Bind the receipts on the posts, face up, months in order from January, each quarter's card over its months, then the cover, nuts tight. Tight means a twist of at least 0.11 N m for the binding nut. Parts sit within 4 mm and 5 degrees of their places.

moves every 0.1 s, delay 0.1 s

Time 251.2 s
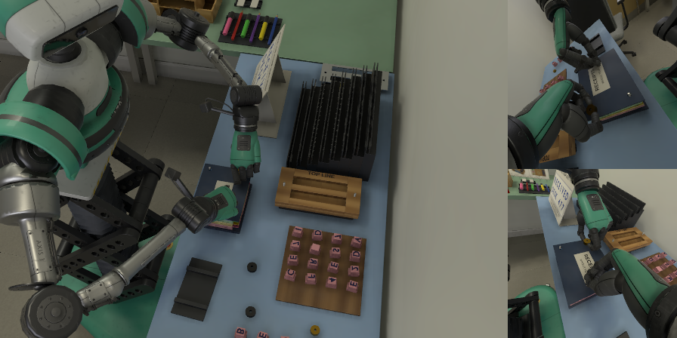C552 R478776436477591534582500557000t516543624i524550625m505545621r490543556l478542551e414721343 L494780464500600501512499599009t521471606i518437607m507457569r490460562l479460556e458735559

L502501500500469500500t498503501i500498500
R498506499 L499501500500449500500t498503500e471515509
L498500500499442500500
L498500500499440500500e469531488
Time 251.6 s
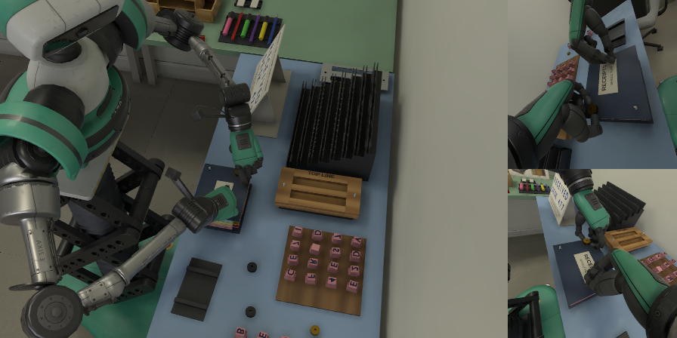C552 R478776436477591534582500557000t516543624i524550625m505544621r490543556l478542551e414721343 L494780464500600501455499589013t518474606i518435607m507457570r490460562l479460556e449740562

L500500500499439499500t500501500
L500500500500437499500
L499500500500436499500t501500500
L499499500500444499500t500499500i499499500m500500501r500500501l500500501
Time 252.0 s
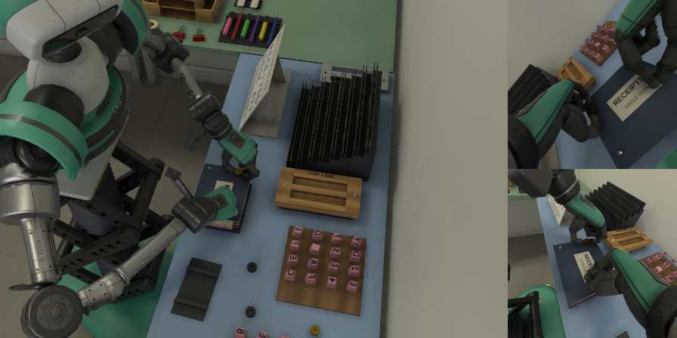C552 R478776436476591534582500557000t516543624i524550625m505544621r490543556l478542551e414721343 L494780464499600499402499522013t518475606i518435607m507457570r490460562l479460556e440754547

L499499500501466499500m500500502r500500502l500500502
L499500499i499498500m500500503r500500502
R499507499 Lm500500503r500500502l500500502
Li500499501r500500502
